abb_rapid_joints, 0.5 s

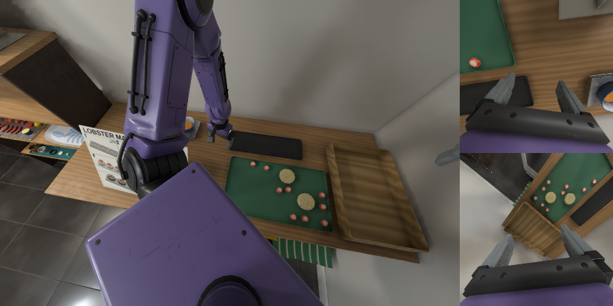R joints 152 30 50 92 -4 -111 79, 468 -161 1278, 0 0 -100, 0 100 0, 94. L joints 147 15 -23 132 5 -14 -6, 331 381 923, 0 0 -100, -32 95 0, 84. Torso joints 818. Base. Head 49 60. Camera 94 50 1517, 33 37 -87, 75 -66 0
T_ROB_R: MoveAbsJ [152.0,30.4,50.4,91.7,-4.1,-111.4,79.0], vmax, fine, tool0;
T_ROB_R: g_MoveTo 94.0;
T_ROB_L: MoveAbsJ [147.1,14.9,-22.7,131.9,4.8,-14.4,-5.9], vmax, fine, tool0;
T_ROB_L: g_MoveTo 83.9;
Set_torso [818.4];
Set_base [0.0,0.0,0.0];
Set_head [48.7,60.1];

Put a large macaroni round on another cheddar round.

T_ROB_R: MoveAbsJ [152.0,30.5,50.4,91.8,-4.1,-111.3,78.9], vmax, fine, tool0;
T_ROB_L: MoveAbsJ [142.4,-2.0,-2.2,126.9,16.5,-18.3,11.1], vmax, fine, tool0;
Set_head [48.5,60.1];
